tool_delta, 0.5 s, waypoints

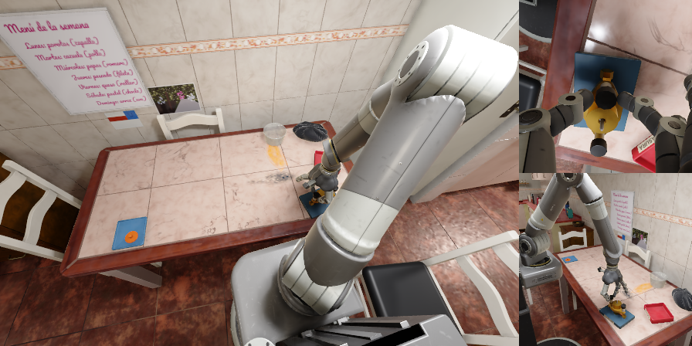R 248 789 449, 0 100 -1, -45 0 89, 29, tips 0 -27 176, 30 102 173, 0 25 178, -30 101 174. Base. Camera 902, 0 82 58, 100 0 0

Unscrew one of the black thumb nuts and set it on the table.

R501500500499500599493t500503500i500522484m500496500r500524483 B500500501
